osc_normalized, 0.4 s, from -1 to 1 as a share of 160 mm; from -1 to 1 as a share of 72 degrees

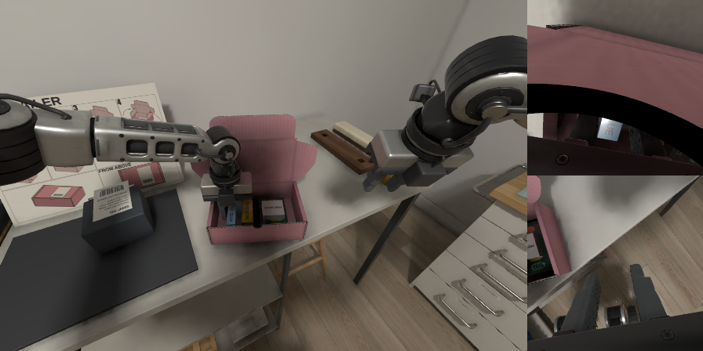R 404 -215 971, 35 0 -94, 0 -100 0, 32. L 480 80 800, 0 0 -100, 6 -100 0, 28. Base. Head 0 40. Camera 125 -1 1226, 77 -1 -64, -1 -100 0

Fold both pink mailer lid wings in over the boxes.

[0.004, 0.010, 0.002, 0.004, 0.003, -0.007, 0.41, -0.013, 0.003, 0.250, 0.000, 0.001, 0.003, 0.50, 0.000, 0.000, 0.000, 0.000, 0.000]
